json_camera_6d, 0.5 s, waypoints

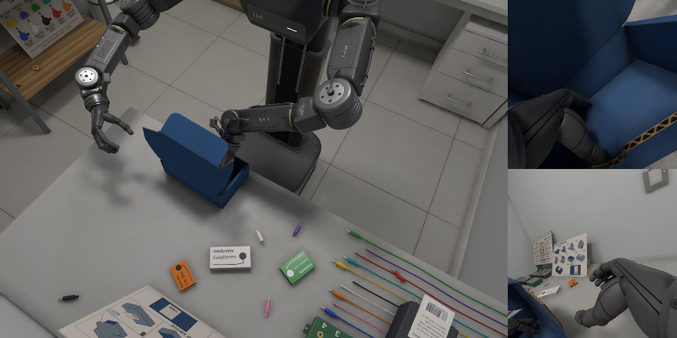R -365 -83 943, 78 59 20, -37 70 -62, 52, tips 12 7 104, 18 72 105, 3 72 105, -11 72 102, -23 74 92. L -115 25 1054, -4 53 84, 49 -72 48, 81, tips 13 11 103, 18 -88 104, 3 -90 106, -11 -90 102, -23 -88 86. Base. Camera 1740, 3 -50 -86
{"right": {"position": [-0.365, -0.083, 0.943], "rotation": [0.504, -0.410, -0.760, -0.366, 0.695, -0.619], "gripper": 0.052, "thumb": [0.012, 0.007, 0.104], "index": [0.018, 0.072, 0.105], "middle": [0.003, 0.072, 0.105], "ring": [-0.011, 0.072, 0.102], "little": [-0.023, 0.074, 0.092]}, "left": {"position": [-0.115, 0.025, 1.054], "rotation": [-0.868, -0.439, 0.233, 0.495, -0.722, 0.483], "gripper": 0.081, "thumb": [0.013, 0.011, 0.103], "index": [0.018, -0.088, 0.104], "middle": [0.003, -0.090, 0.106], "ring": [-0.011, -0.090, 0.102], "little": [-0.023, -0.088, 0.086]}, "base": [0.000, 0.000, 0.000]}

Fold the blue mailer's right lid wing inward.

{"right": {"position": [-0.363, -0.051, 0.932], "rotation": [0.256, -0.371, -0.893, -0.513, 0.730, -0.451], "gripper": 0.052, "thumb": [0.012, 0.008, 0.104], "index": [0.018, 0.072, 0.105], "middle": [0.003, 0.071, 0.105], "ring": [-0.011, 0.073, 0.102], "little": [-0.023, 0.074, 0.092]}, "left": {"position": [-0.116, 0.030, 1.065], "rotation": [-0.855, -0.461, 0.235, 0.517, -0.732, 0.443], "gripper": 0.073, "thumb": [0.015, 0.006, 0.104], "index": [0.018, -0.090, 0.104], "middle": [0.010, -0.090, 0.107], "ring": [-0.011, -0.090, 0.102], "little": [-0.024, -0.087, 0.086]}, "base": [0.000, 0.000, 0.000]}
